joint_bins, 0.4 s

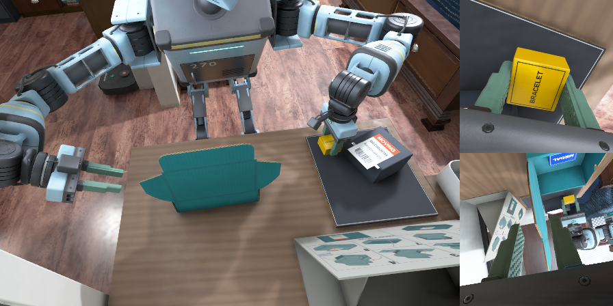R joints 124 51 -73 67 138 -85 -70, 618 -270 201, 0 85 -53, -100 0 -1, 30. L joints 130 58 -90 112 -87 93 -32, 497 291 58, 0 0 -100, -100 -9 0, 50. Torso joints 254. Base. Camera 965 -25 708, -60 2 -80, 13 99 -7

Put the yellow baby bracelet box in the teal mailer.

128 128 128 127 128 128 128 70 153 105 138 117 153 150 139 104 128 128 128 128
